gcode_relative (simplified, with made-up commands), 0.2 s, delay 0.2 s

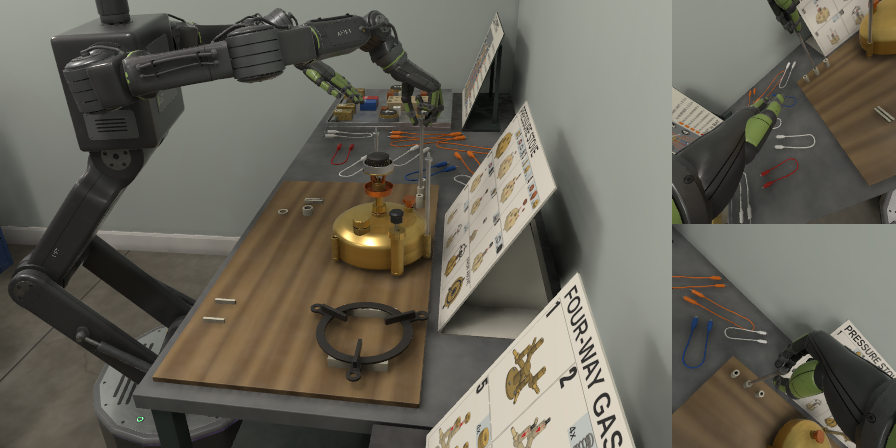R 668 -62 204, 0 0 -100, 100 -3 0, 9, tips 15 35 124, 24 60 126, 6 59 125, -10 40 66, -21 39 59. L 440 141 185, -4 1 -100, -98 20 4, 30, tips 55 -104 74, 27 -144 97, 5 -153 102, -18 -145 97, -40 -123 85. Base. Camera 492 -1297 601, -2 89 -46, 100 -1 -5

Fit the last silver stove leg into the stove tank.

T1 G91 G1 X0.0 Y0.0 Z0.0 A0.0 B0.0 C0.0 S0.0
T1 M100 (thumb) 0.0 1.2 0.1
T1 M100 (index) 0.0 -2.0 0.1
T1 M100 (middle) 0.0 -1.5 0.0
T2 G91 G1 X0.0 Y0.0 Z0.0 A0.0 B0.0 C0.0 S29.6
